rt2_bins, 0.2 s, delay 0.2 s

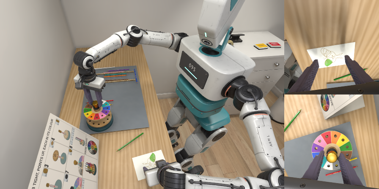R 612 -116 1006, 0 0 -100, 76 -65 0, 44. L 448 256 892, -6 -50 -87, 99 -12 0, 76. Base. Camera 622 487 1640, -29 -64 -71, -92 39 2

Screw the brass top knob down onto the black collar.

0 128 128 128 128 128 200 168 128 128 128 128 128 128 103 128 128 128
